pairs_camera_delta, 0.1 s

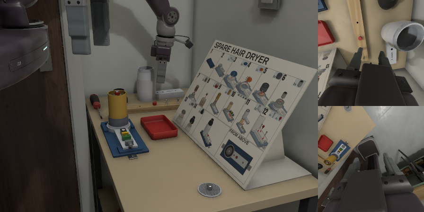R -113 -107 540, 1 94 35, -22 35 -91, 71. L 8 -106 1182, -10 92 37, 6 -36 93, 50. Base. Camera 429, 0 -94 -35

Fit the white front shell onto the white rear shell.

R: position x=+0 y=+0 z=+0 rotation rx=-0.1 ry=+0.0 rz=+0.0 | L: position x=+15 y=-9 z=+48 rotation rx=+0.4 ry=-7.9 rz=-6.1 grip=+4 | base forward=+0 left=+0 turn_left=+0.0
